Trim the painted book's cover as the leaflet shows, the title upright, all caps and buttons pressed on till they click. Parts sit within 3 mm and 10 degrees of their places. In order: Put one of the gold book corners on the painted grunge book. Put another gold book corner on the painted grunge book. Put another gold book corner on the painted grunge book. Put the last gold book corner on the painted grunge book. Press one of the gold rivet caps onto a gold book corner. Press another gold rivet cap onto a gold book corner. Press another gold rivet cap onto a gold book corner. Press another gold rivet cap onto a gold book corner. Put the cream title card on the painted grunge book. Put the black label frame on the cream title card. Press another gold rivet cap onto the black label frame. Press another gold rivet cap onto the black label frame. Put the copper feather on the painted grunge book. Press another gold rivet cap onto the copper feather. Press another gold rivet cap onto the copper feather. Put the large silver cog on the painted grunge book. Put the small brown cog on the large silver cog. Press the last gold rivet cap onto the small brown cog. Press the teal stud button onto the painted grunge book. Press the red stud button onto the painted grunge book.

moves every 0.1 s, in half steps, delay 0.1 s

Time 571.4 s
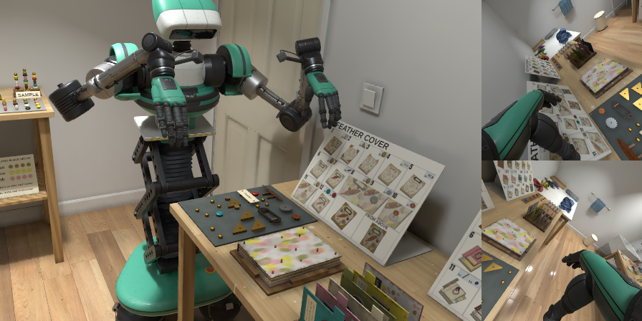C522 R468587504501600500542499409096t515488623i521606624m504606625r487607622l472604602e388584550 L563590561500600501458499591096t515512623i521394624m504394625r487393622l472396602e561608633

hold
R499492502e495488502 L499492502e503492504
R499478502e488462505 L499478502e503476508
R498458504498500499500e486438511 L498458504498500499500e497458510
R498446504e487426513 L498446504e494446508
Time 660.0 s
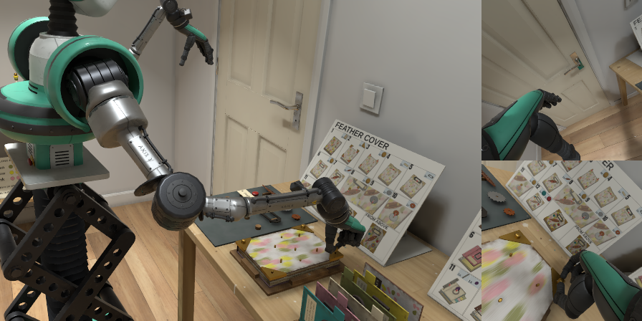C522 R571653480497600498573503568001t518535607i518557608m507545562r490543556l478542551e477599435 L468567641499600500418499443096t515512623i521394624m504394625r487393622l472396602e395583623

R500506500
hold
R498504499
R498504499
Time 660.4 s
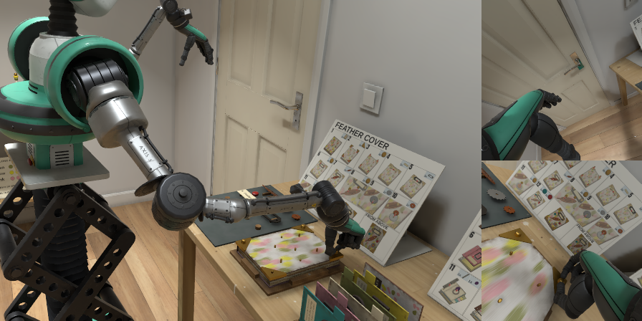C522 R571654480497600498573503568001t518535607i518557608m507545562r490543556l478542551e477599436 L468567641499600500418499443096t515512623i521394624m504394625r487393622l472396602e395583623

hold
hold
Rt501512494i503487491
Rt500504498i501495497
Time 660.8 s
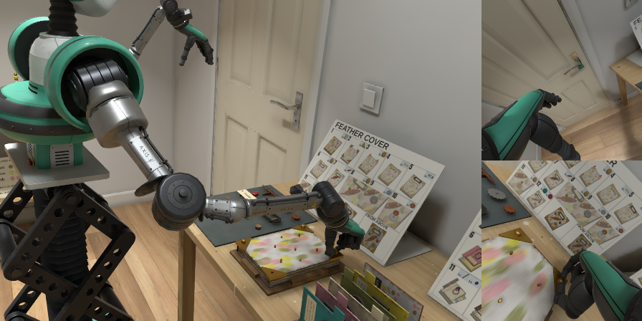C522 R571655480497600498573503568001t517535606i518557608m507545562r490543556l478542551e477599436 L468567641499600500418499443096t515512623i521394624m504394625r487393622l472396602e395583623

Rt500499500i500501500
Rt500498500
Rt500497500i500502500
Rt500497500i500502500
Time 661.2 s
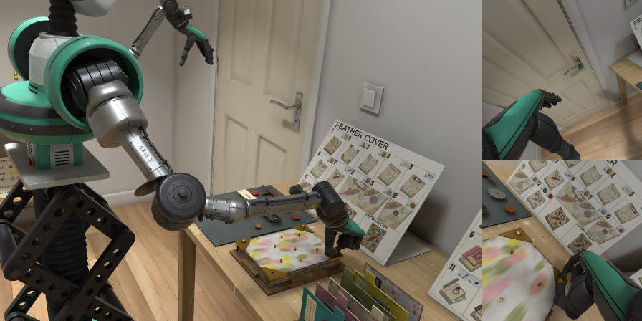C522 R571655480497600498573503568004t517533606i518559608m507545562r490543556l478542551e477599436 L468567641499600500418499443096t515512623i521394624m504394625r487393622l472396602e395583623

hold
Rt500500501i499502500
Rt500501500m500499503r500499502l500499501
Rm500499506r500496503l500498504
R500496500r500499505l500499503
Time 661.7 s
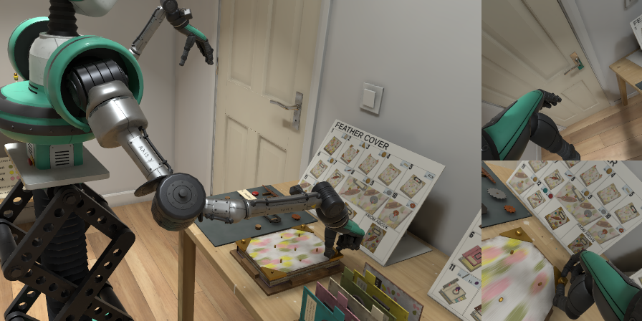C522 R571655480497600498573503568006t517532606i518562608m507544565r490542557l478541552e477599436 L468567641499600500418499443096t515512623i521394624m504394625r487393622l472396602e395583623

R500492500m500500506r500499503l501499505
R499486497m500500506r500501505l501499504
R499482497m500500502r500499505l501499504
R499482497m500500502r500499505
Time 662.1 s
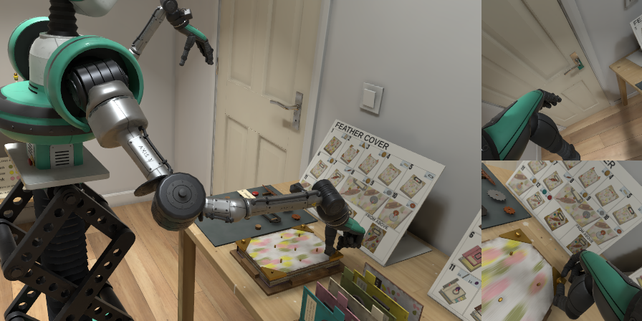C522 R571653479498600498573503568006t517532606i518562608m507544572r490541563l479539558e477598435 L468567641499600500418499443096t515512623i521394624m504394625r487393622l472396602e395583623

R500488500m500500502r500500502l500500502
Rr500500501
R500498500
hold
Rt500503500i500497499
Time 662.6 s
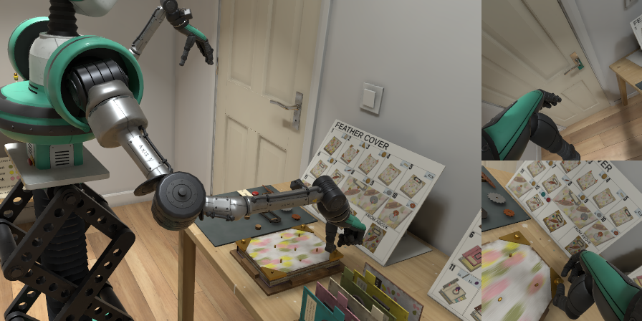C522 R571651479497600498573503568006t517532606i518562608m507544574r490540566l479539560e477598434 L468567641499600500418499443096t515512623i521394624m504394625r487393622l472396602e395583623

Rt500505500i501494499
R500500500
Ri500495500
Ri500495500
Rt500501500
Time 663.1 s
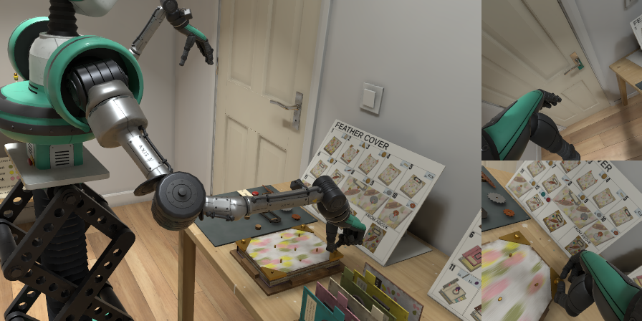C522 R571651479497600498573503568000t517537606i519556608m507544574r490540566l479539560e477598434 L468567641499600500418499443096t515512623i521394624m504394625r487393622l472396602e395583623

Rt500502500i500496500
Rt500503500
Rt500504500i500498500
R500502500t500504500
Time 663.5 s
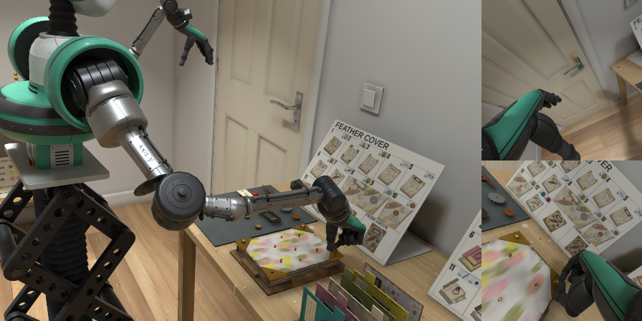C522 R571651479497600498573503568000t517539607i519552608m507544574r490540566l479539560e477598434 L468567641499600500418499443096t515512623i521394624m504394625r487393622l472396602e395583623

Rt501501499i501497499
R500502500t501502498i501496498m500500498r500500498l500500498
R500502500m500500497r500500497l501500497
R498508499m500500497
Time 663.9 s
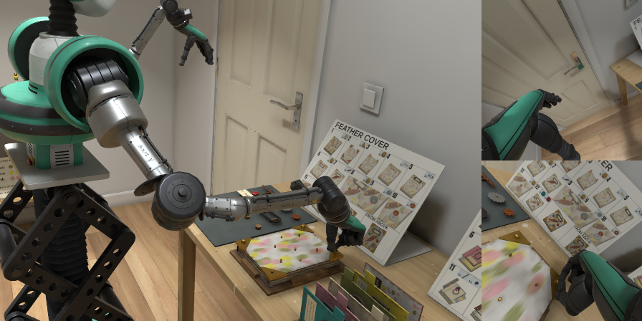C522 R571652479497600498573503568000t518540606i520551608m507544573r490540565l478539559e477598435 L468567641499600500418499443096t515512623i521394624m504394625r487393622l472396602e395583623

R498512499m500500497r500500497l501501498
R500516500m500500497r500501498l500501498
R500518500i500498499
R498518499t500505498i500496498
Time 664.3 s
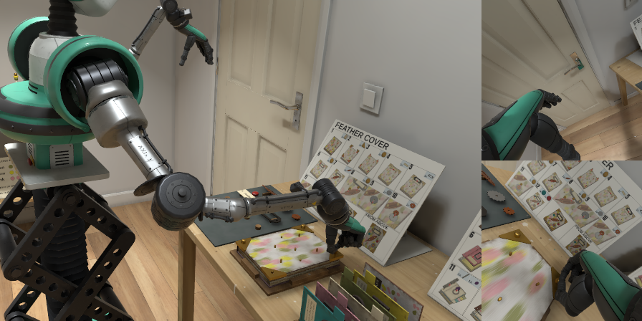C522 R571653479498600499573502568000t518539606i520550607m507544570r490540562l479540556e477598435 L468567641499600500418499443096t515512623i521394624m504394625r487393622l472396602e395583623

Rt502512494i502491495r500500499l500500499
Rt503517490i503486491m500500498r500501498l500501498
Rm500500497r500500497
R498514499m500500498
R496506498t502511494i502493495m500500501r500499500l501499500
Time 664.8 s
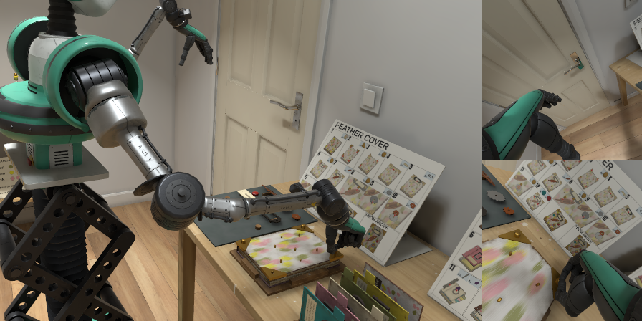C522 R571653479498600499573502568000t518540605i520550606m507544566r490541559l478541553e477599435 L468567641499600500418499443096t515512623i521394624m504394625r487393622l472396602e395583623

R496496498t500499500i499505500m500498504r500499504l500500502
R498488499t500491501i498514501m500498505l501498504
R500478500t500489502m500498504
R496480504i499510501m499500502r500500502l500498503
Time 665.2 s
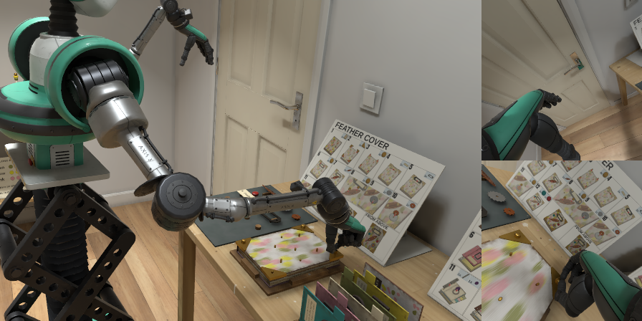C522 R571652479497600498573503568000t517536606i518558607m507542570r491540562l479540556e477598435 L469567641499600500418499443096t515512623i521394624m504394625r487393622l472396602e395583623

R488488510m499502503r500500502l500500502
R472496524t500499500l500500502
R455498540r500500502
R434500561m500500501
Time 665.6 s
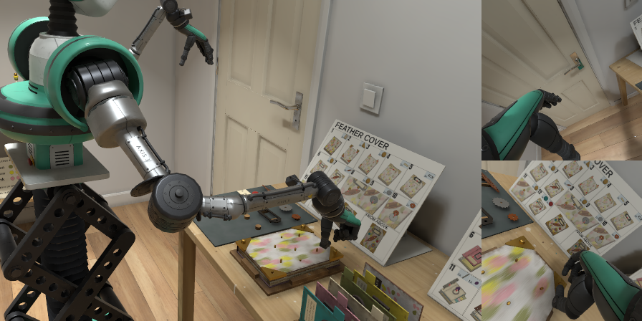C522 R565650484498600498573503568009t517530607i518565607m506544574r491540565l479539559e474599432 L469567641499600500418499443096t515512623i521394624m504394625r487393622l472396602e395583623

R417500575
R407500583
R403500586
R403502586501498503500
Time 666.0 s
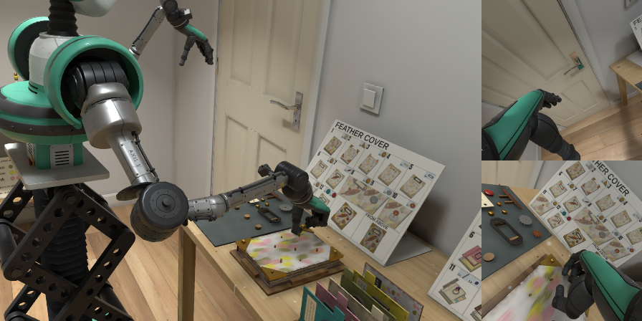C522 R548650500498600498573503568009t517530607i518565607m506543574r491540566l479539559e467603430 L468567641499600500418499443096t515512623i521394624m504394625r487393622l472396602e395583623

R406502585e470532519
R406500585
R406500585
R406500585
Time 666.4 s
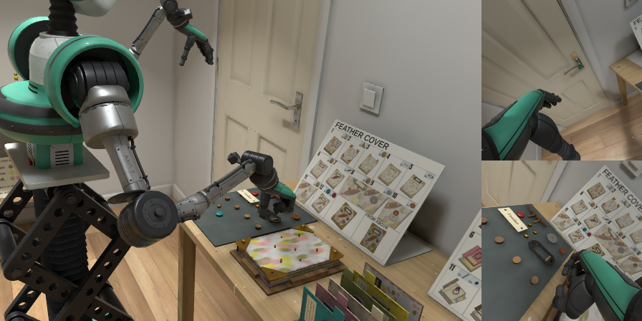C522 R528650518498600498573503568009t517530607i518565607m506543574r491540566l479539559e461610435 L468567641499600500418499443096t515512623i521394624m504394625r487393622l472396602e395583623

R406500585
R406502585502500501500
R407502583
R414508578
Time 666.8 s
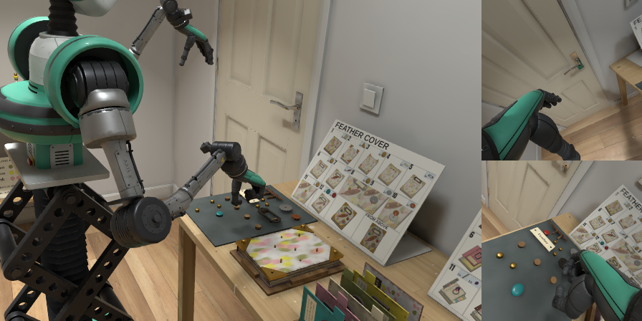C522 R509650536498600499573502568009t517530607i518565607m506543574r491540566l479539559e456617444 L468567641499600500418499443096t515512623i521394624m504394625r487393622l472396602e395583623

R423516569
R442530553
R460538536
R480536517
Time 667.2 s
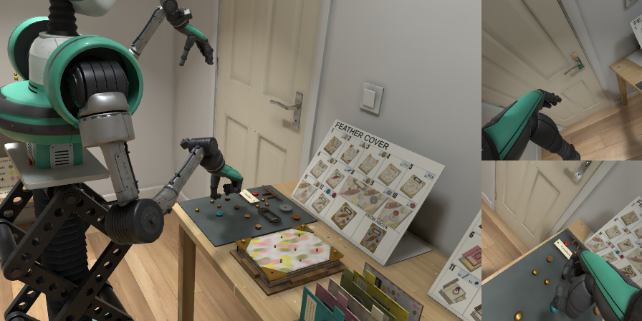C522 R496655548498600499573502568009t517530607i518565607m506543574r491540566l479539559e451621452 L468567641499600500418499443096t515512623i521394624m504394625r487393622l472396602e395583623

R493524505
R500512500
hold
hold
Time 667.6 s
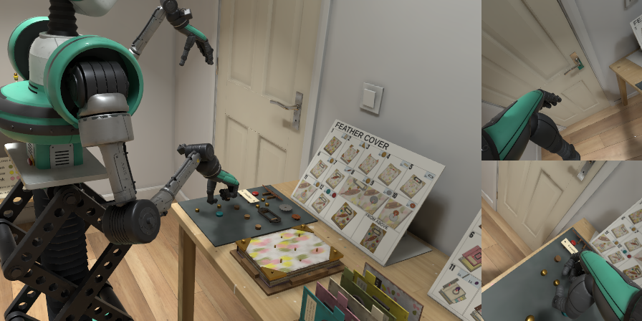C522 R496658549498600499573502568009t517530607i518565607m506543574r491540566l479539559e450621453 L468567641499600500418499443096t515512623i521394624m504394625r487393622l472396602e395583623

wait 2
R498502499
R498506499499500502500
R498512499
R500514500
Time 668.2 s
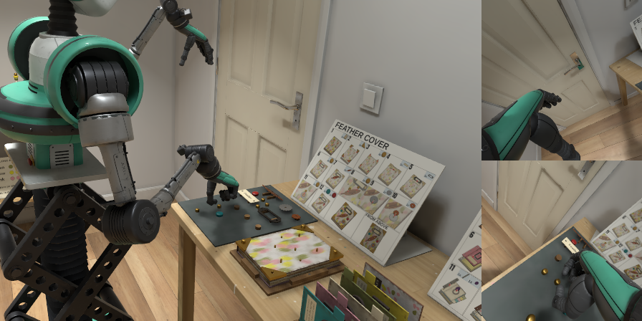C522 R495660548497600498573503568009t517530607i518565607m506543574r491540566l479539559e450621453 L468567641499600500418499443096t515512623i521394624m504394625r487393622l472396602e395583623

R500518500
R500516500
R500512500
R500508500
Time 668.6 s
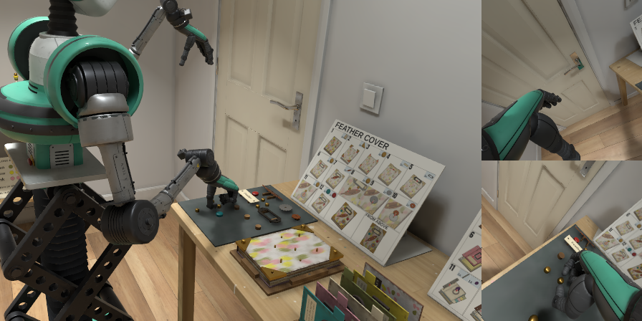C522 R495663549497600498573503568009t517530607i518565607m506543574r491540566l479539559e450621452 L468567641499600500418499443096t515512623i521394624m504394625r487393622l472396602e395583623

hold
hold
hold
Rt500505500i500495501
hold
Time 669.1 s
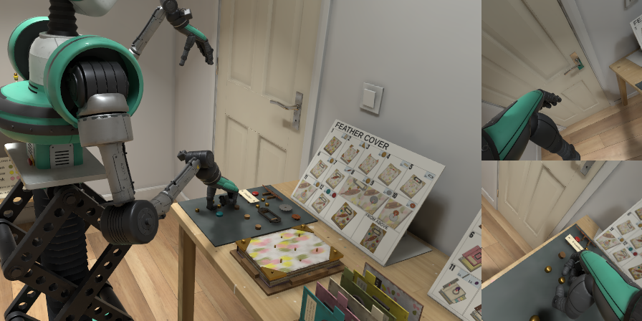C522 R495664549497600498573503568009t517530607i518565607m506543574r491540566l479539559e449621452 L468567641499600500418499443096t515512623i521394624m504394625r487393622l472396602e395583623

Ri500495500
Ri501495500
Ri501494500
Rt500499498i500497498
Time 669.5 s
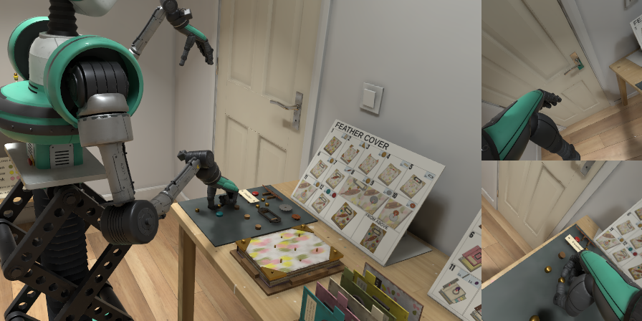C522 R495663549497600499573503568002t517534607i519559609m506543574r491540566l479539559e449621452 L468567641499600500418499443096t515512623i521394624m504394625r487393622l472396602e395583623

Rt501507495i501492495m500500498r499501498l500501498
Rt502514491i503488491m500500497r500500497l501500497
R500492500t502515492i503487492m500500497
R500480500t502516492i503485491m500500497r500500497l501500497
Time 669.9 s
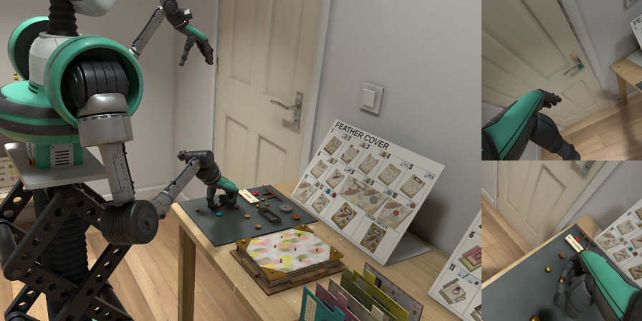C522 R495663548497600498573503568001t518534605i518558608m506543571r490540563l479539557e449621452 L468567641499600500418499443096t515512623i521394624m504394625r487393622l472396602e395583623

R503460495t501514493i503486492m500500497r500500497
R506436483500502500500t500509496i502490495m500500497l500500498
R514426462500506500500t500506497i501492496m500500497r500500497l500500498
R523434440500512500500t501508496i502491495m500500497l500500498
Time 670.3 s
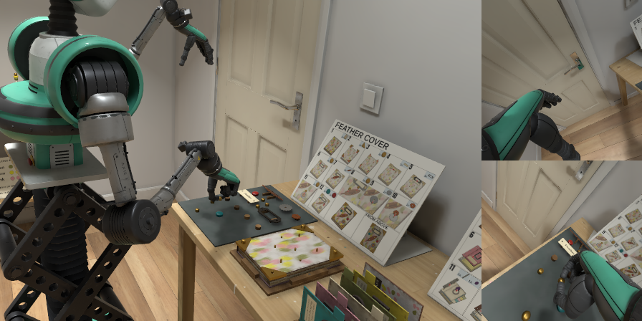C522 R496654546497600499574503568001t518535606i518558608m506543568r491540560l479539555e451621452 L468567641499600500418499443096t515512623i521394624m504394625r487393622l472396602e395583623

R535456417498516499500t501510495i502489493m500500497r500501497l500501498
R543478396498518499500t501512494i503488492m500500497l500501498
R546492387500520500500t501514493i503486491
R547498385500520500500t501515492i503485490m500501498r499501499l500501499
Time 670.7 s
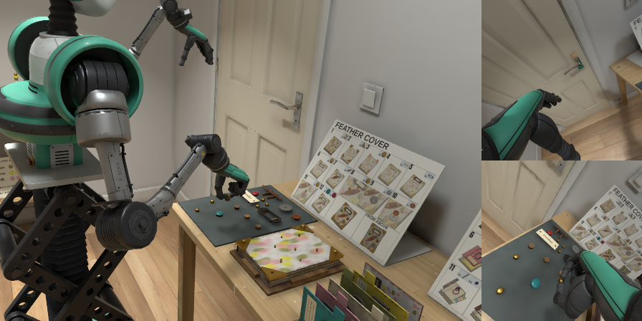C522 R505646525497600499582503557001t518535606i518558608m506543564r491541557l479540552e449615436 L468567641499600500418499443096t515512623i521394624m504394625r487393622l472396602e395583623

R549500386498520499500t501516491i503484489
R550500384498520499500i503484489m500501499r499501499l500501499
R550498384498520499500r500502499
R547498385498522499500
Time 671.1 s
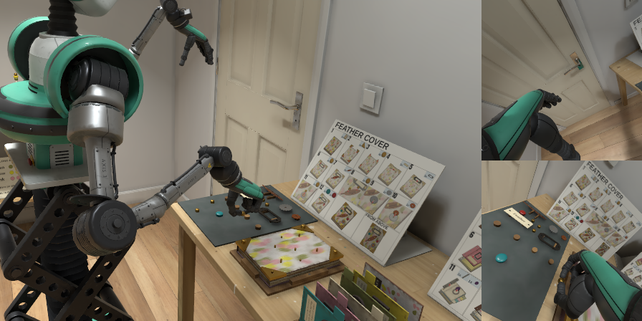C522 R515646501498600500590502544001t517535606i519558608m506545563r490542556l478541551e442608423 L468567641499600500418499443096t515512623i521394624m504394625r487393622l472396602e395583623

R547500385498522499500
R550500384498520499500
R547500389498520499500
R541500402498518499500
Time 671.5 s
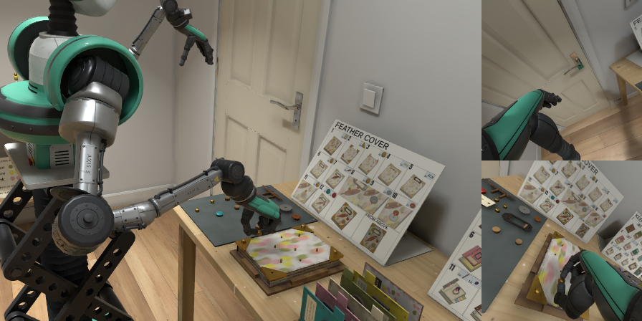C522 R524646477498600500595502531001t517535606i518558608m506545563r490543556l478541551e436603417 L468567641499600500418499443096t515512623i521394624m504394625r487393622l472396602e395583623

R532502424498514499500
R523506449498510499500
R512510472
R504514488t502512494i502487492
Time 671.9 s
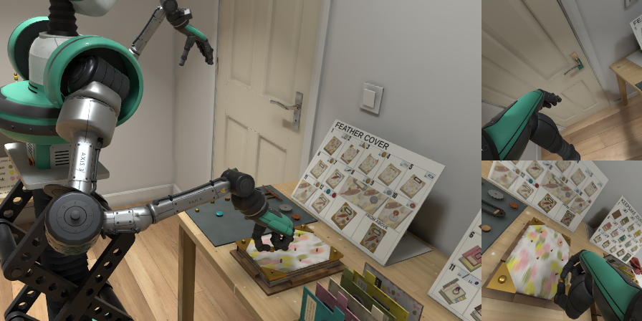C522 R529647465498600499597502524001t517535606i518558608m506545563r490543556l478541551e434602416 L468567641499600500418499443096t515512623i521394624m504394625r487393622l472396602e395583623

R501512498t502507497i502491495m500501499l500501500
R500508500t502506497i500492495
hold
Rt503507497
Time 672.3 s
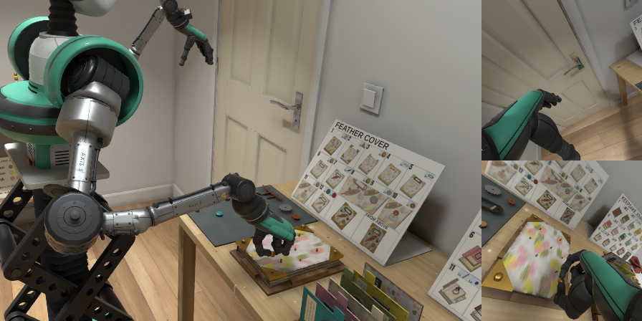C522 R529649464498600499597502523002t517534606i520557608m506546562r490543556l478542551e433602416 L468567641499600500418499443096t515512623i521394624m504394625r487393622l472396602e395583623

Rm500500501
Rt501508496i501492494
Rt501509496i501491494
hold
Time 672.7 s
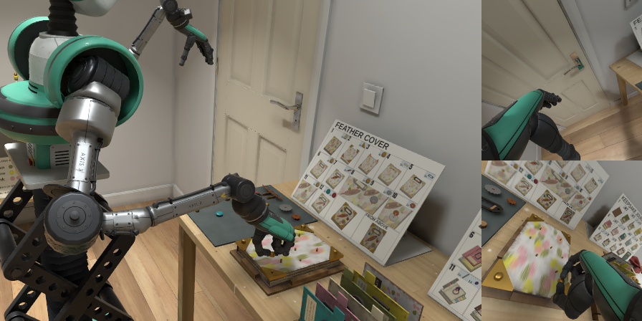C522 R529649464498600499597502523002t519534606i518557608m506546563r490543556l478542551e433602416 L468567641499600500418499443096t515512623i521394624m504394625r487393622l472396602e395583623

hold
R501498494500502500500
R500496487
R500500473
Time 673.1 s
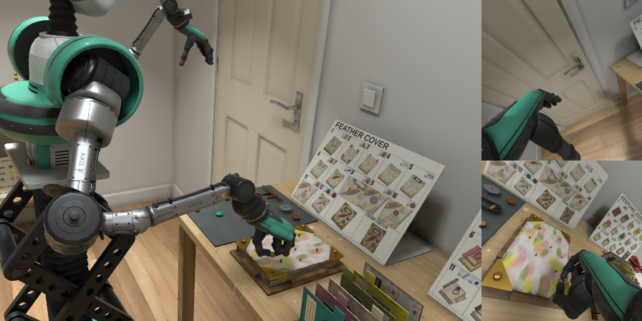C522 R529649463498600499597502523002t519534606i518557608m506546563r490543556l478542551e433602416 L468567641499600500418499443096t515512623i521394624m504394625r487393622l472396602e395583623

R501506467500502500500
R500514469
R500518478
R500520487
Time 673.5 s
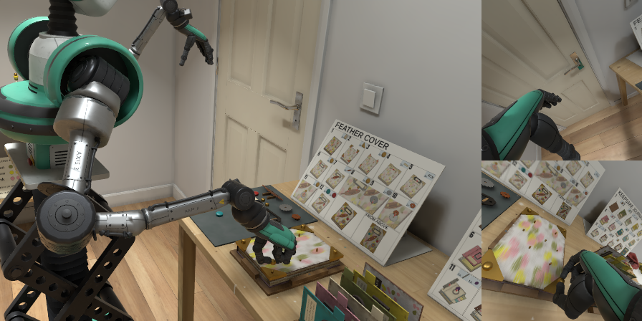C522 R529651457498600499598502522002t519534606i518557608m506546563r490543556l478542551e431601415 L468567641499600500418499443096t515512623i521394624m504394625r487393622l472396602e395583623

R500518496
R500514500
R500510500
R500508500
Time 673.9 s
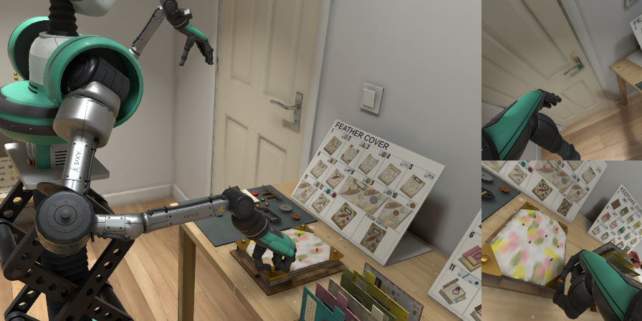C522 R529654457498600499598503522002t519534606i518557608m506546563r490543556l478542551e430601415 L468567641499600500418499443096t515512623i521394624m504394625r487393622l472396602e395583623

R500506500
R500508500
R500512500t500511495i502489492
R500512500t501513495i503487492
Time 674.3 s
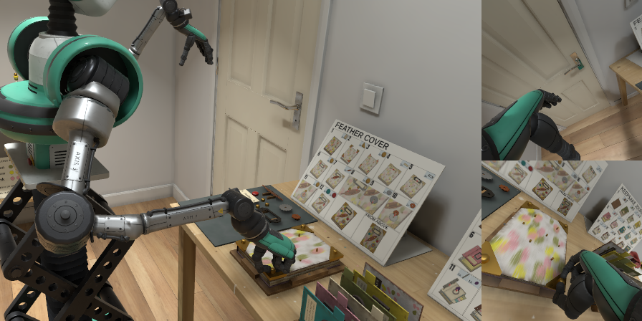C522 R529655457498600499598502522002t519534606i518557608m506546563r490543556l478542551e430602416 L468567641499600500418499443096t515512623i521394624m504394625r487393622l472396602e395583623

R500512500t501514494i503486491
Rt501516492i504484490
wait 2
R500506500t501515493
R500500500
R500494500
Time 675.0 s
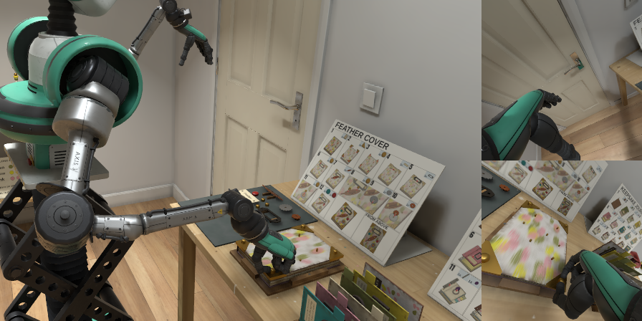C522 R529655457498600499598502522002t519534606i518557608m506546563r490543556l478542551e430602416 L468567641499600500418499443096t515512623i521394624m504394625r487393622l472396602e395583623

R500492500
R500490500t500514493i503486490
Rt501515492i504485489
Rt501516491i504484488
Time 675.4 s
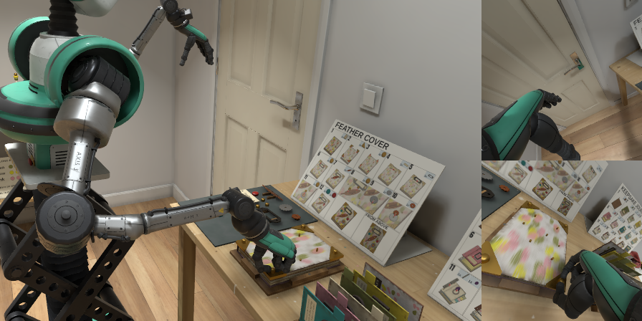C522 R529655457498600499598503522002t519534607i519557608m506546563r490543556l478542551e430601416 L469567641499600500418499443096t515512623i521394624m504394625r487393622l472396602e395583623

hold
R500498500t501512494i503487492
R500500500t500504498i501495497
Rt500499500i500501500
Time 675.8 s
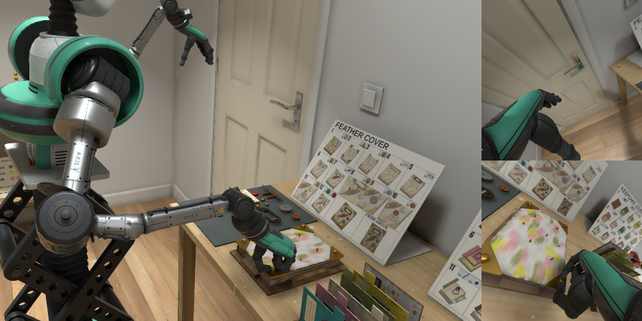C522 R529655456498600499598503522002t519534607i518557609m506546563r490543556l478542551e430601416 L469567641499600500418499443096t515512623i521394624m504394625r487393622l472396602e395583623

Rt500498500
Rt500498500i500503500
R498496499t500497500i499503500e501494494
R496492498t500499500i499504500m500499502r500499502l500499501
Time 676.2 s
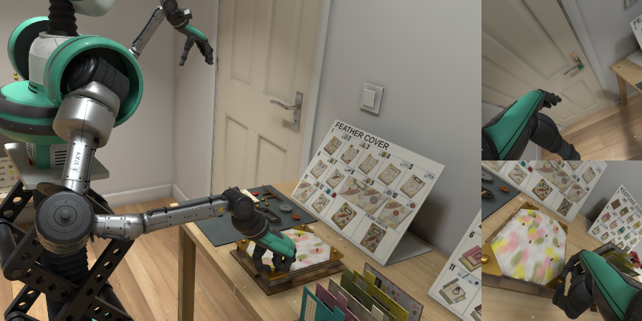C522 R529654457498600499598502522005t519532607i518560608m506546563r490543556l478542551e430601415 L468567641499600500418499443096t515512623i521394624m504394625r487393622l472396602e395583623

R496486498t499500500m500498506r500498504l500499503
R496484498i500501499m500498507r500497505l501498505
Rm500499507r500498506l501498506
Rm500500502r500500504
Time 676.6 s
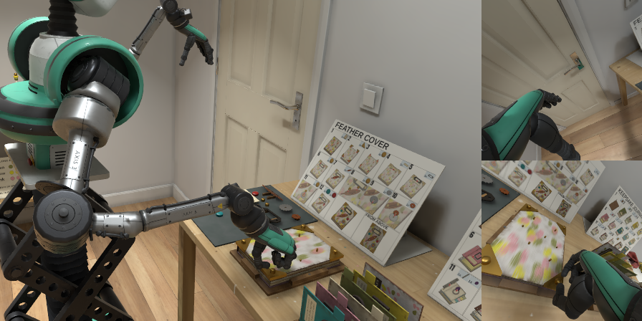C522 R529651456498600499598502522005t518532607i518562608m506543570r490540561l478540555e430600414 L468567641499600500418499443096t515512623i521394624m504394625r487393622l472396602e395583623

Rm500500502r500500504l500500502
Rm500500502l500500502
Rt500503500i500497500m500500504r500500503
Rt500505500i501495500l501499502
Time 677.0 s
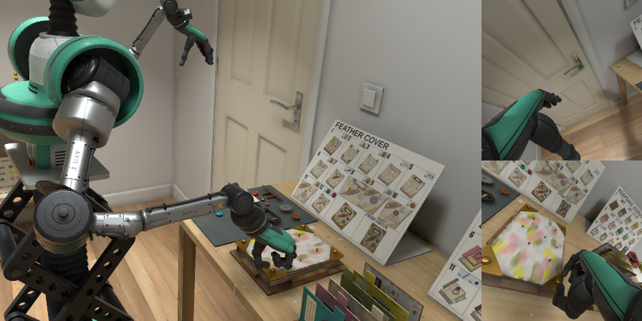C522 R529652456498600499598503522005t518532607i518561608m506543573r490540565l478540559e430600414 L468567641499600500418499443096t515512623i521394624m504394625r487393622l472396602e395583623

Rr500500501
Ri501495500
Ri500495500
Rt500501500i500495500
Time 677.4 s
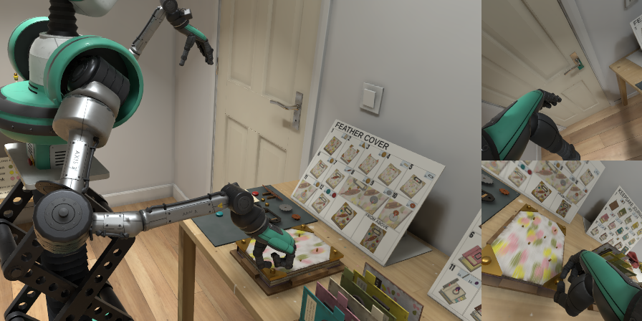C522 R529652456498600499598502522000t518537607i519555608m506543574r490540566l479539560e430600414 L468567641499600500418499443096t515512623i521394624m504394625r487393622l472396602e395583623

Rt500502500i500496500
Rt500503500
Rt500504500
Rt500505500
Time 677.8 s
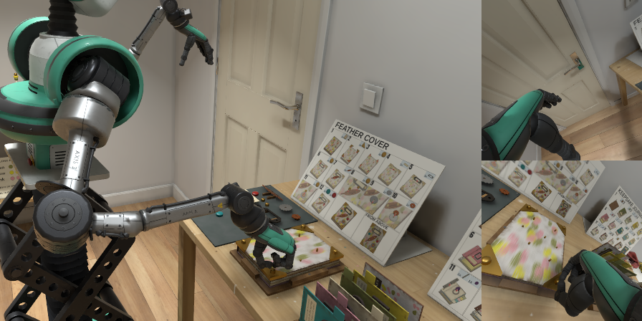C522 R529652456498600499598502522000t518539607i519552608m506543574r490540566l479539560e430600414 L468567641499600500418499443096t515512623i521394624m504394625r487393622l472396602e395583623

R500502500t500502498i501497498
Rt500502498i501495498m500500497r500500497l500500497
R500504500i501496498
R500508500m500500497r500500497
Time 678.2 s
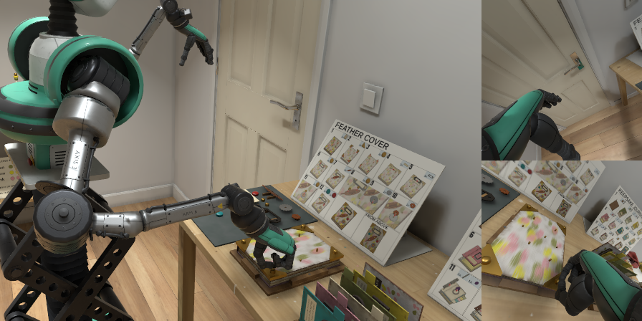C522 R529652456498600499598502522000t517540606i519551608m506543572r490540564l479539558e430600414 L468567641499600500418499443096t515512623i521394624m504394625r487393622l472396602e395583623

R500512500m500500497r500500497l500501498
R500514500m500500497
R498516499r500501498
R498516499t501508496i501493496
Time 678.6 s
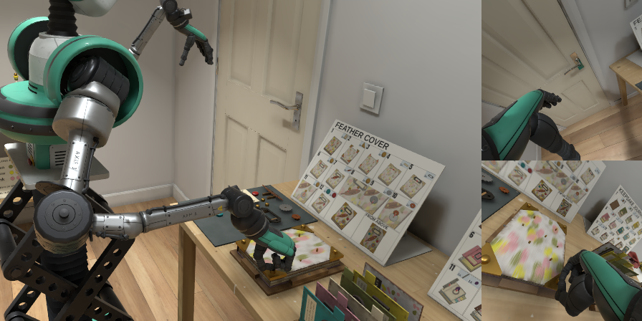C522 R529653456499600499598502522000t517540606i520550607m506543569r490540561l479540556e430601415 L468567641499600500418499443096t515512623i521394624m504394625r487393622l472396602e395583623

R498516499t502514492i502488492m500501498r500501498l500500499
Rt503517490i503485490m500500497r500501497l500501498
Rm500500497
R496512498t503516491i503486491m500500498
